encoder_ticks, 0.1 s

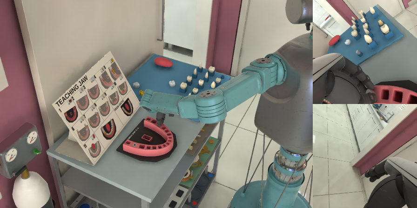R joints 68 74 -28 136 73 -104 61, 400 -329 272, 0 0 -100, 98 -20 0, 96, tips 15 -12 123, 21 106 124, 4 106 125. L joints 84 110 -100 97 132 -52 -78, 297 542 62, 0 0 -100, -73 68 0, 5, tips 17 -36 124, 23 -56 125, 6 -56 124. Torso joints 303. Base. Camera -745 1158 1133, 68 -39 -63, -49 -87 1
2819,2889,1728,3601,2881,867,2742,96,15,-12,123,21,106,124,4,106,125,3002,3301,911,3148,3549,1452,1162,5,17,-36,124,23,-56,125,6,-56,124,303,0,0,2048

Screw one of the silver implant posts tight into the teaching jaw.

2818,2891,1728,3600,2881,869,2741,96,15,-12,123,21,106,124,4,106,125,3023,3226,911,3050,3571,1285,970,0,18,-62,112,21,-44,120,5,-47,119,303,0,0,2048
